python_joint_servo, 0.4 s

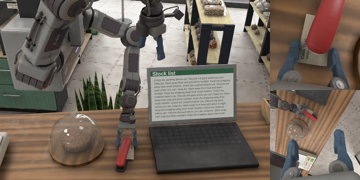R joints 155 17 55 94 68 -61 119, 354 -115 511, 0 10 -99, 69 -72 -7, 72. L joints 68 15 36 89 -10 5 65, 265 3 17, 2 -66 -75, -100 -2 0, 58. Torso joints 821. Base. Camera 359 -947 922, -5 83 -55, 100 6 0
right.servo_j([2.702, 0.298, 0.968, 1.649, 1.193, -1.073, 2.084])
right.gripper.move(0.072)
left.servo_j([1.192, 0.264, 0.624, 1.549, -0.178, 0.089, 1.142])
left.gripper.move(0.058)
torso.move(0.821)
base.move(0.000, 0.000, 0.000)

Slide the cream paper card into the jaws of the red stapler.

left.servo_j([1.192, 0.264, 0.624, 1.549, -0.179, 0.090, 1.142])
left.gripper.move(0.069)
